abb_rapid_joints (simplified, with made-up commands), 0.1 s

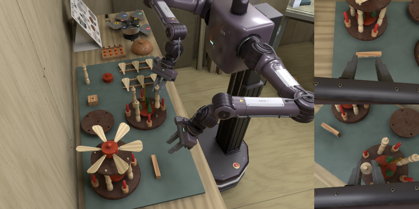R joints 107 15 -96 110 -69 -18 -24, 477 84 220, 50 28 -82, 49 -87 0, 20. L joints 105 90 -103 114 -54 -5 -83, 529 381 196, 59 -16 -79, -26 -97 0, 37. Torso joints 772. Base. Camera 810 978 1127, -24 -65 -72, -94 35 0
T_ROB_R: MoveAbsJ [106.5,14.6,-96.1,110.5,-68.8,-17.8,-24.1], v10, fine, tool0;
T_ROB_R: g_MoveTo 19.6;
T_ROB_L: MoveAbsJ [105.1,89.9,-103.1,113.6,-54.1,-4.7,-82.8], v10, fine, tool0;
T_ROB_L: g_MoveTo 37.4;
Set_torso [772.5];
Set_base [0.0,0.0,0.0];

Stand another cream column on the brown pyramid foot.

T_ROB_R: MoveAbsJ [103.1,13.7,-100.0,109.9,-64.8,-22.6,-25.0], v300, fine, tool0;
T_ROB_R: g_MoveTo 0.0;
T_ROB_L: MoveAbsJ [105.0,89.9,-103.1,113.7,-54.0,-4.8,-82.8], v10, fine, tool0;
Set_base [-0.2,0.0,0.0];
